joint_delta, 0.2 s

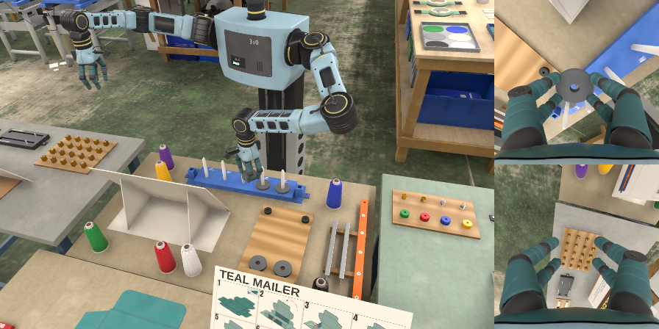R joints 117 80 -101 90 95 -106 -21, 435 -480 410, 0 0 -100, 86 51 0, 49, tips 19 -33 131, 19 33 131, -19 33 131, -19 -33 131. L joints 71 46 -102 125 -116 77 -35, 330 124 143, 0 0 -100, -48 -88 0, 38, tips 19 25 131, 19 -30 131, -19 -30 131, -19 24 131. Torso joints 829. Base. Camera 1078 705 968, -61 -47 -64, -57 82 -7

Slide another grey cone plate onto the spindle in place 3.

R500501500500500501500501t500500500i500500500m500500500r500500500 L503406499530497543546485t500490497i500519495m500519495r500482494 B500500500
